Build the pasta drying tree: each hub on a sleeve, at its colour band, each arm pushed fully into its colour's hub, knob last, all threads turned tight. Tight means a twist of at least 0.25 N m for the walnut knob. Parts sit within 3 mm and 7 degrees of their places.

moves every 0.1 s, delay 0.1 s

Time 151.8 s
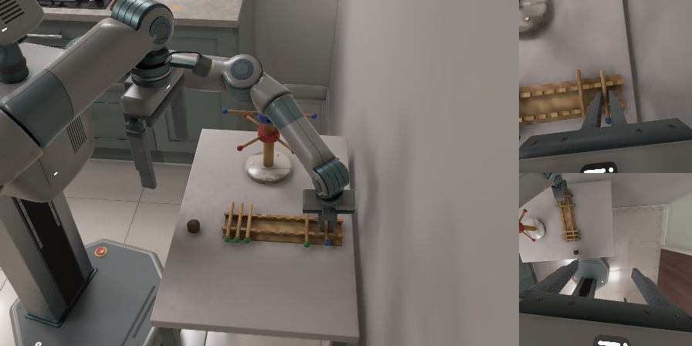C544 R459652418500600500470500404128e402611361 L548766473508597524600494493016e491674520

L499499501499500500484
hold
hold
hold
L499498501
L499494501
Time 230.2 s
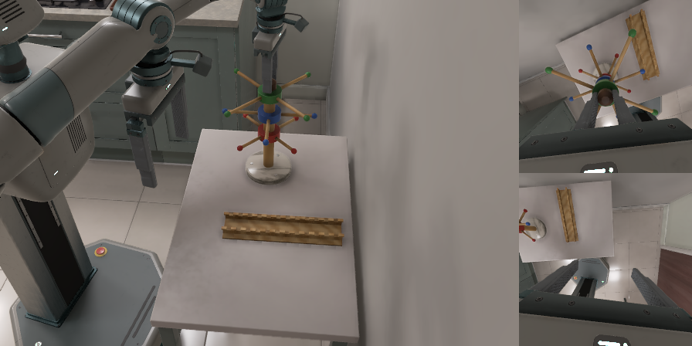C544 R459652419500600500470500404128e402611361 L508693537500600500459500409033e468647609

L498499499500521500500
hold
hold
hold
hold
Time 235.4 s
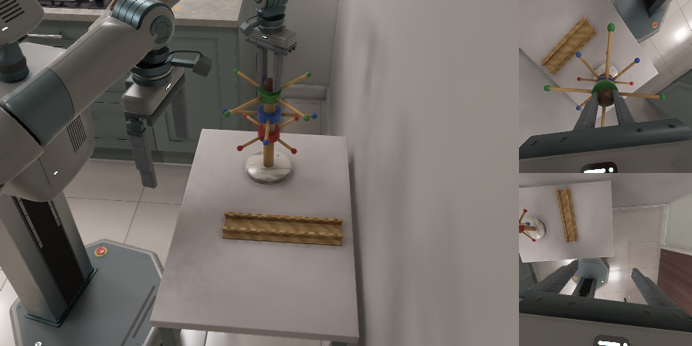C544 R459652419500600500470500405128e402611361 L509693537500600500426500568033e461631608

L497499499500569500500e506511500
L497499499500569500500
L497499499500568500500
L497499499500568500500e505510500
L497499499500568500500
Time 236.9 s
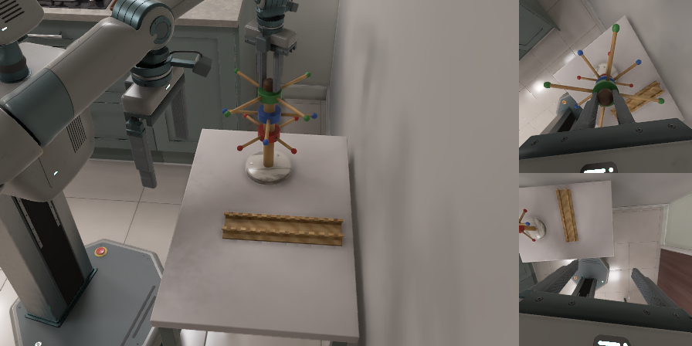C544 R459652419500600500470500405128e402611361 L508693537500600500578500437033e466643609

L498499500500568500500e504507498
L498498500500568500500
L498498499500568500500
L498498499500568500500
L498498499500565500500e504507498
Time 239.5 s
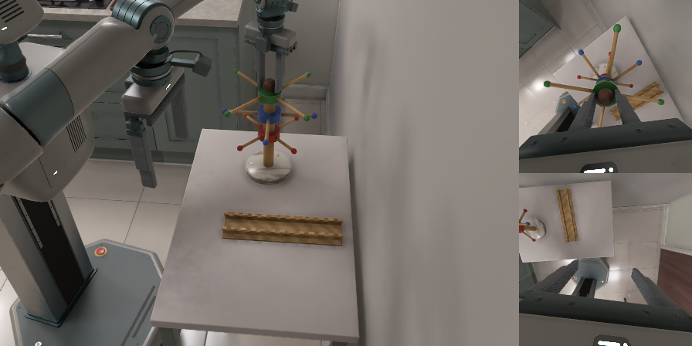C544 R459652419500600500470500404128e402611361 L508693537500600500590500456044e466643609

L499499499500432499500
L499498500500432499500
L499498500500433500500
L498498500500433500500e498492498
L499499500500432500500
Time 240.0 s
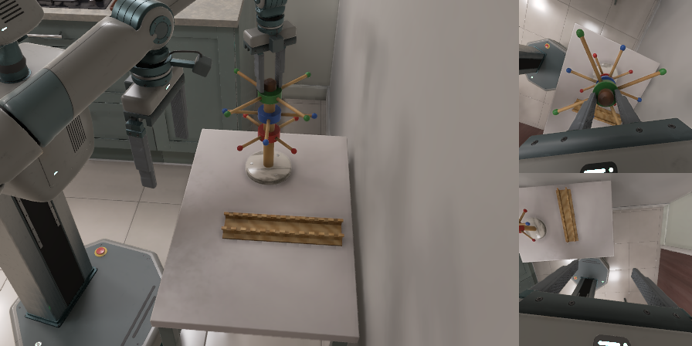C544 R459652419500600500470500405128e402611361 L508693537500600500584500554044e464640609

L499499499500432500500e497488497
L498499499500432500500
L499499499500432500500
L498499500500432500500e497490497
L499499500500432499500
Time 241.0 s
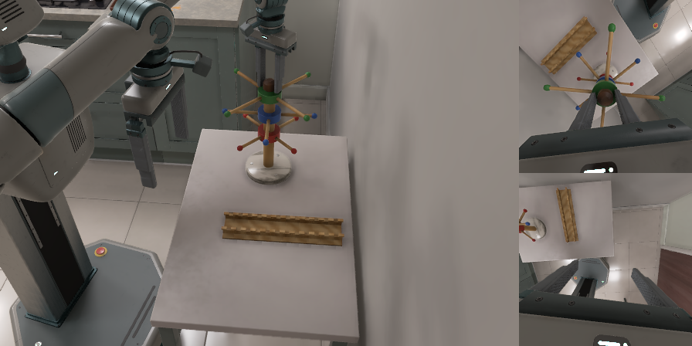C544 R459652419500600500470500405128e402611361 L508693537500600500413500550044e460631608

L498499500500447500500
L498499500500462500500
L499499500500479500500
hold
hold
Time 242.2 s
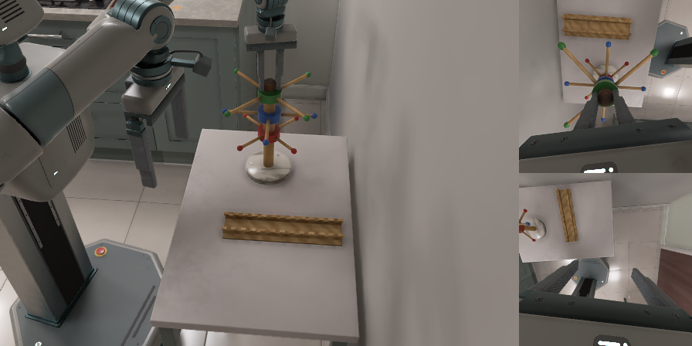C544 R459652419500600500470500404128e402611361 L509693537500600500401500487033e459626607

L498499499500519500500
L498499499500538500500
L498499499500553500500e506509500
L498499499500564500500
L498499499500568500500
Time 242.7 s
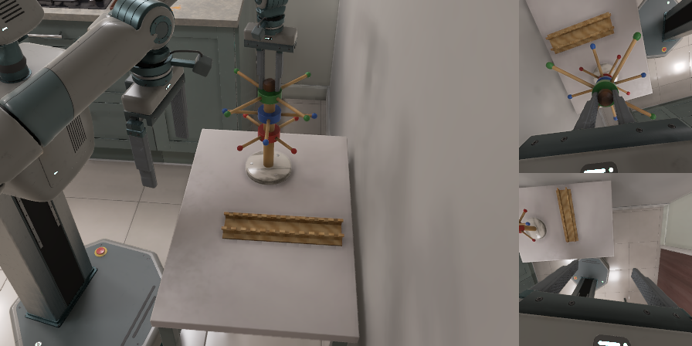C544 R459652419500600500470500404128e402611361 L509693537500600500403500524033e460629608

L498499499500568500500e507512500
L498499499500568500500
L498499499500568500500
L498499499500569499500e505510500
L498499499500569499500
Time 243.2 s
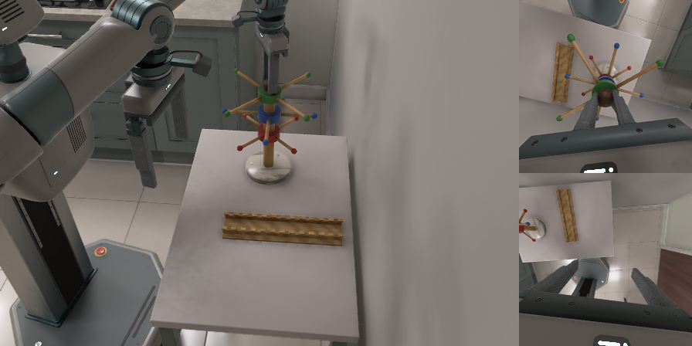C544 R459652419500600500470500405128e402611361 L509693537500600500479500598033e462634608

L498499499500568499500
L498499499500568500500
L498498499500568500500e505508499
L498498499500568500500
L498498499500568500500
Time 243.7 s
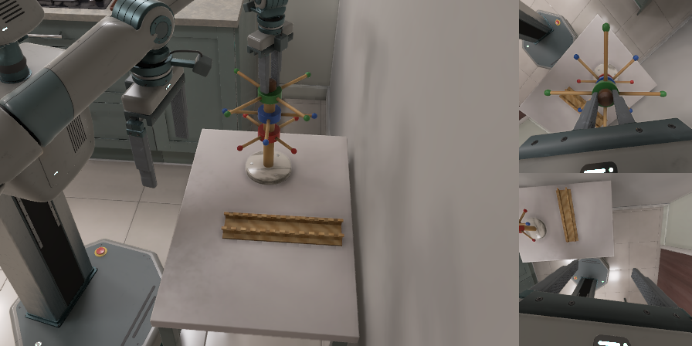C544 R459652419500600500470500404128e402611361 L509694537500600500573500569033e464638609

L498498499500568500500e505509499
L498498499500568500500
L498498499500568500500
L498498499500568500500e504508499
L498498499500568500500
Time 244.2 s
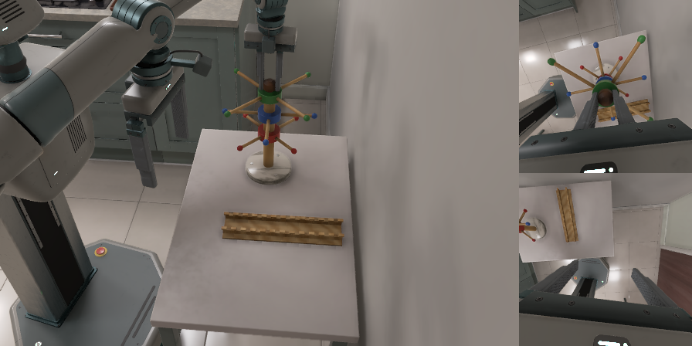C544 R459652419500600500470500404128e402611361 L508694537500600500596500474033e466642609

L498498499500568500500
L498498499500568500500e504507499
L498498499500568500500
L498498499500568500500
L498498499500568500500e504507498
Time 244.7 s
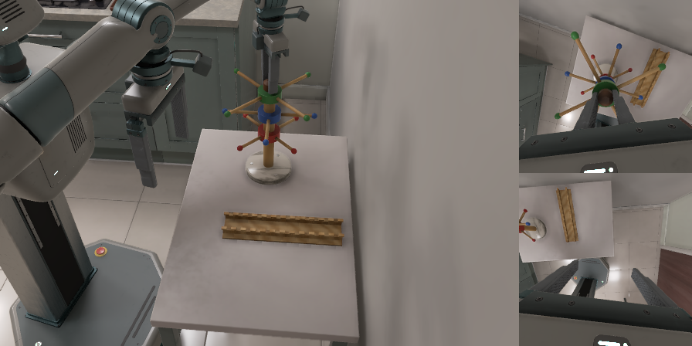C544 R459652419500600500470500404128e402611361 L509694537500600500528500404033e467645609

L498498499500568500500
L498498499500565500500
L498498499500553500500
L498498499500538500511e502503499
L498498499500521500500
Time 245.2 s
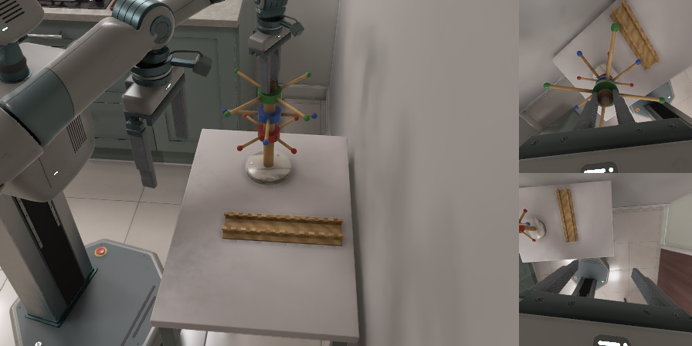C544 R459652419500600500470500405128e402611361 L509694537500600500439500420033e468649609

hold
hold
hold
L499499500500500500500
hold
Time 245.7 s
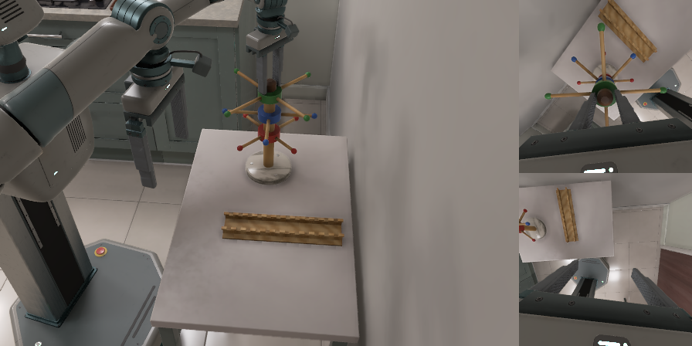C544 R459652419500600500470500405128e402611361 L508693537500600500430500429044e468649609

hold
L498499500500492500500
L499499500500481500500
L499499500500463500500
L499499499500447500500e499494499
L498499499500437500500
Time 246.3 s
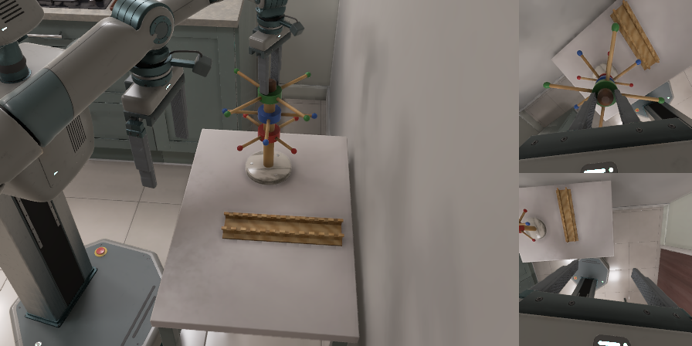C544 R459652419500600500470500404128e402611361 L508693537500600500445500417044e468649609

L498499499500433500500
L498499499500432500500e498492499
L499499500500432500500
L499499500500432500500
L499499500500432500500e498493499
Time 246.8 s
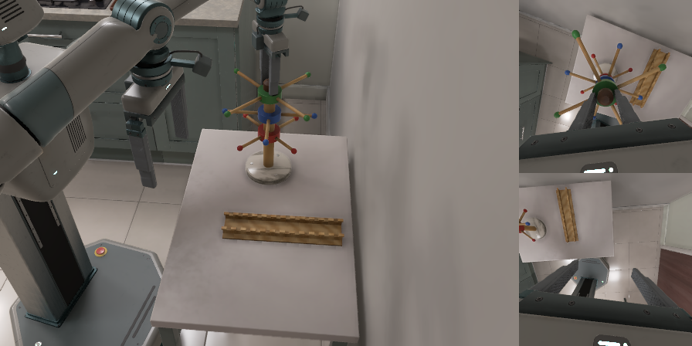C544 R459652419500600500470500404128e402611361 L508694537500600500548500412044e467645609

L499499499500432500500
L499499500500432500500
L499498499500433499500e497491499
L498499500500432500500
L498498499500432500500
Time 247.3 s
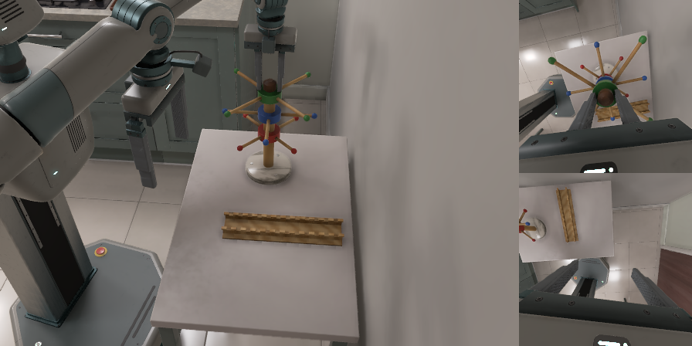C544 R459652419500600500470500405128e402611361 L508694537500600500600500495044e466642609

L498499500500432500500e497490498
L499499499500432499500
L499499499500432499500
L499498499500432500500e498492498
L499498500500433500500
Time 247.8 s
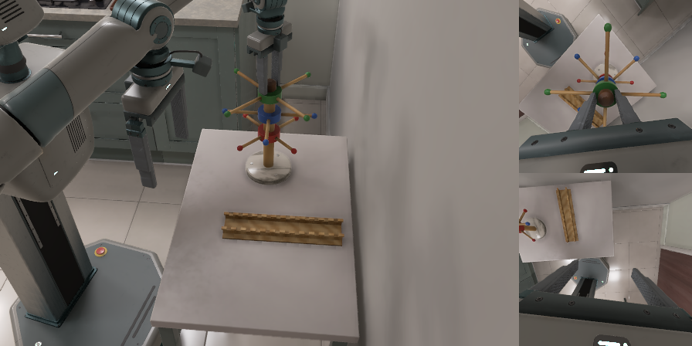C544 R459652419500600500470500404128e402611361 L508694537500600500556500583044e464638609

L499498500500433500500e497489497
L499499500500432500500
L498499500500432500500e496488497
L498499500500432500500
L498499500500432500500
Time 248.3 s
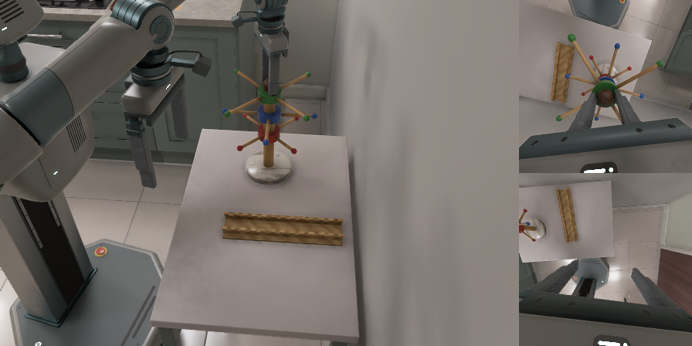C544 R459652419500600500470500404128e402611361 L508694537500600500458500591044e462634609

L499499499500432500500e497488495
L499499499500432500500
L499498499500435500500
L499498500500447500500
L499499500500462500500e498491495
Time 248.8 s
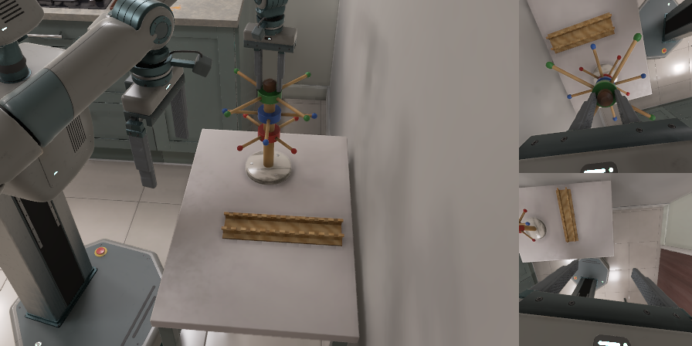C544 R459652419500600500470500405128e402611361 L508693537500600499401500514044e460629608

L499499500500479500500
hold
hold
L499499500501500500460
L499499500501500500460
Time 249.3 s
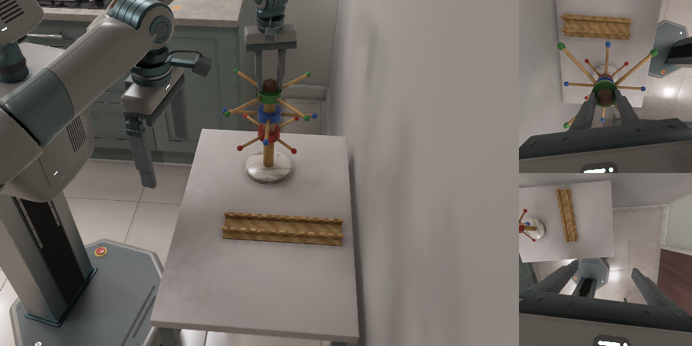C544 R459652419500600500470500405128e402611362 L508694537500600499401500488044e459627607

L498499499500500500460
L498499499500500500490
L498499499500500500490
L498499499500500500490
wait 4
L498499499500509500500
L498499499500519500500
L498499499500537500500
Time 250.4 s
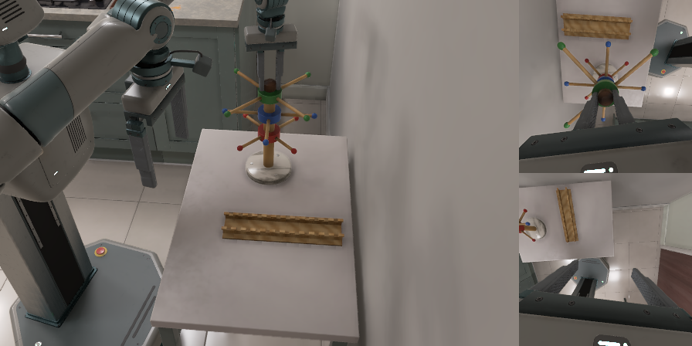C544 R459652419500600500470500404128e402611362 L508694537500600500401500488033e459627607

L498499499500553500500
L498499499500564500500e507512501
L498499499500568500500
L498499499500568500500
L498499499500568500500e506511501
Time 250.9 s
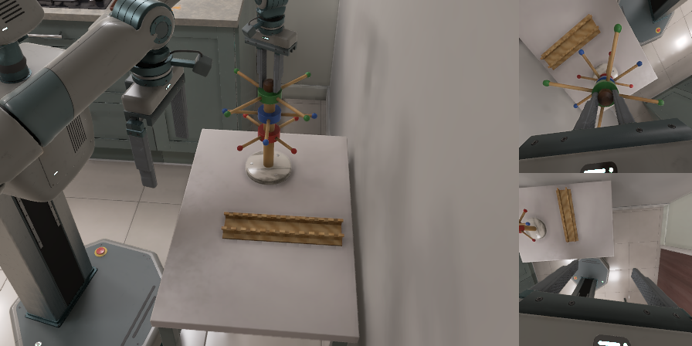C544 R459652419500600500470500404128e402611361 L509694537500600500420500560033e461631608

L498499499500568500500
L498499499500568500500
L498499499500568500500e505510500
L498499499500568500500
L498499499500568500500
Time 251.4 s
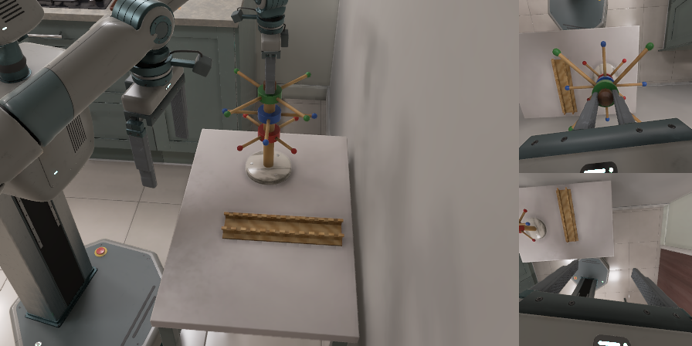C544 R459652419500600500470500405128e402611361 L509694537500600500510500600033e463636609

L498499499500566500500e505509499
L499499499500480500500
hold
hold
hold
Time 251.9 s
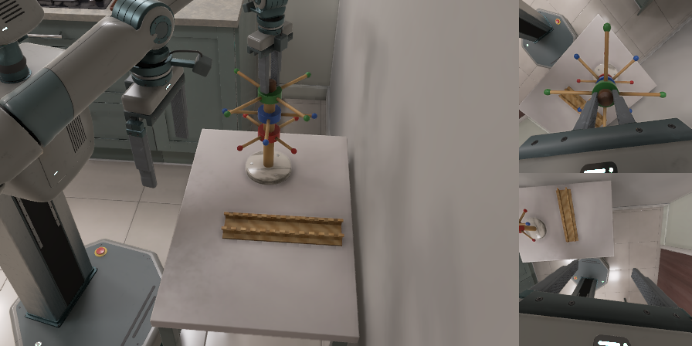C544 R459652419500600500470500404128e402611361 L508694537500600500556500583034e464638609

hold
L499499499500502500500
L499499499500508500500
L499499499500513500500
L499499499500515499500
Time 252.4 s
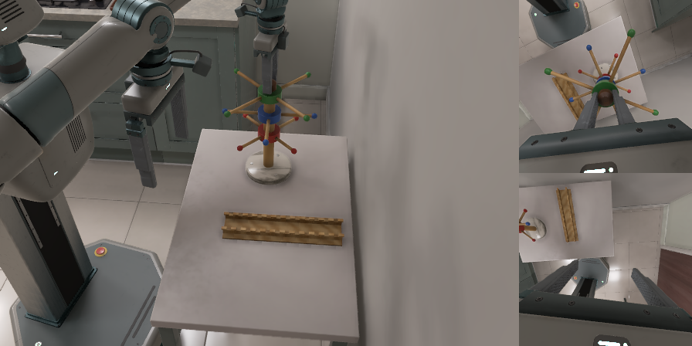C544 R459652419500600500470500404128e402611362 L508694537500600500534500594033e463637609

L499499499500513499500
L499499499500510499500
L499499499500508500500
L499499499500498500500
hold
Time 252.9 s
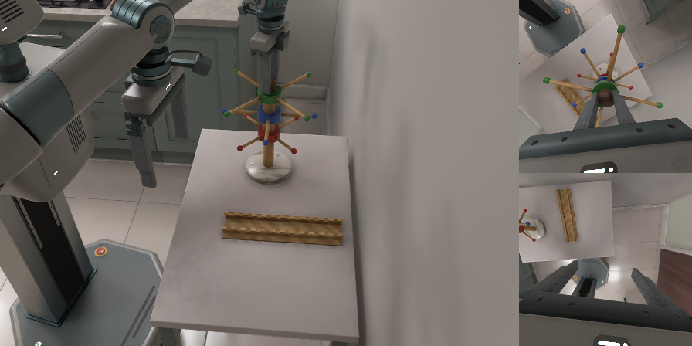C544 R459652419500600500470500404128e402611362 L508694537500600500548500588033e464638609

hold
hold
hold
L499499499500498500527
hold
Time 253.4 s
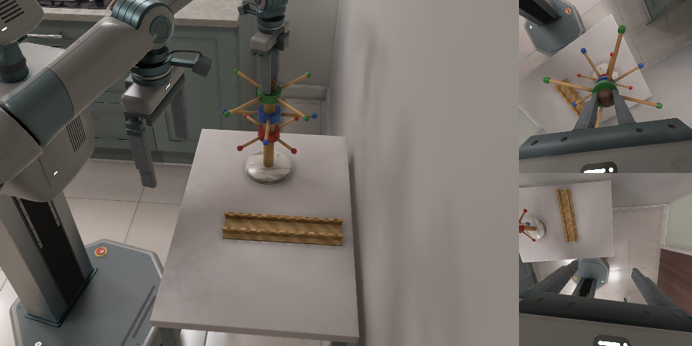C544 R459652419500600500470500405128e402611362 L508694537500600500547500588033e464638609

hold
hold
L498496500
L498491500
L498481500
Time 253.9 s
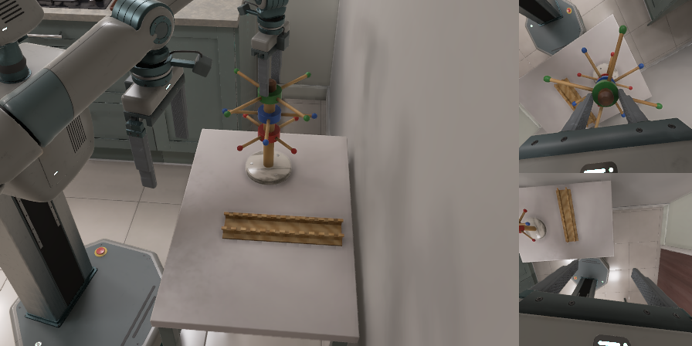C544 R459652419500600500470500405128e402611361 L508693537500600500545500589060e464638609

L499468500
L499457500
L498452499e497478489
L498456499
L498466499
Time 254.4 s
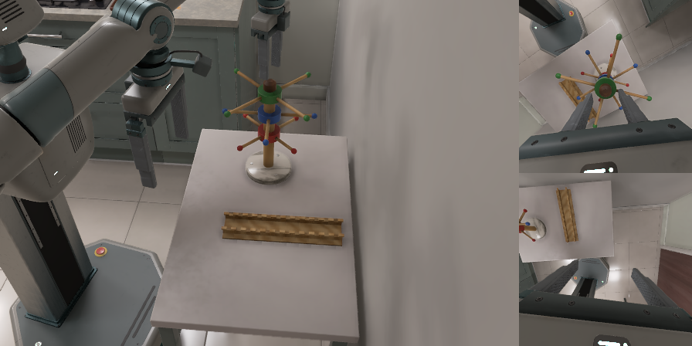C544 R459652419500600500470500404128e402611361 L508678537500600500545500589060e463633607

L499478500
hold
hold
hold
hold
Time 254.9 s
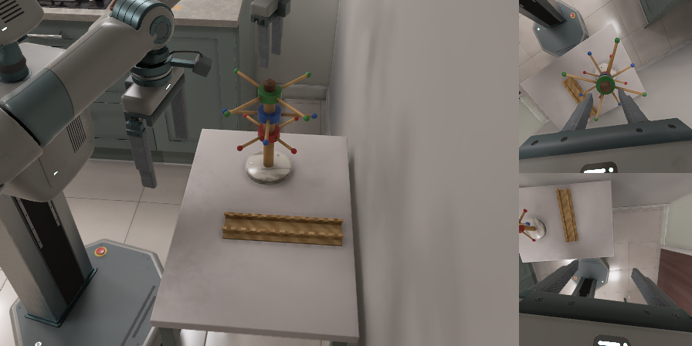C544 R459652419500600500470500404128e402611361 L509671537500600500545500589060e462628604

hold
hold
hold
hold
hold
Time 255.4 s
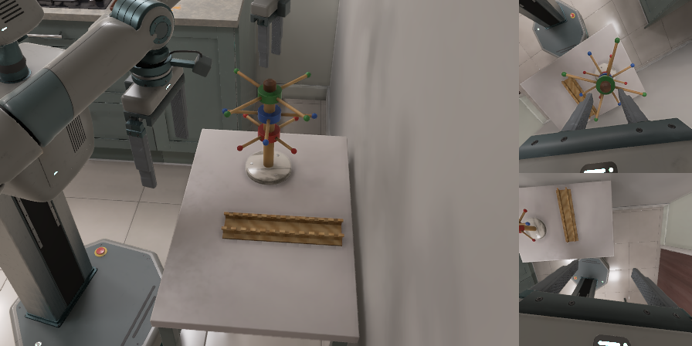C544 R459652419500600500470500404128e402611361 L508671537500600500545500589060e462628604

hold
hold
hold
hold
hold
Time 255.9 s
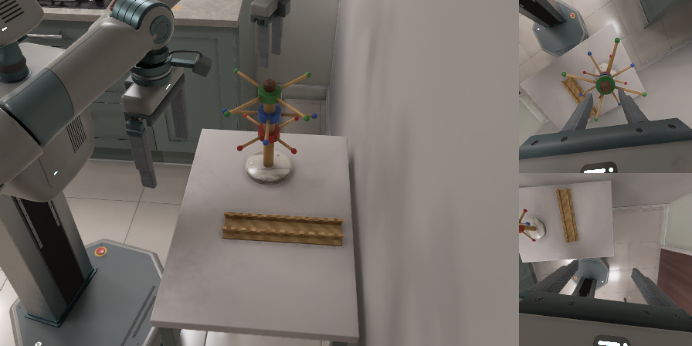C544 R459652419500600500470500404128e402611361 L508671537500600500545500589060e462628604

done
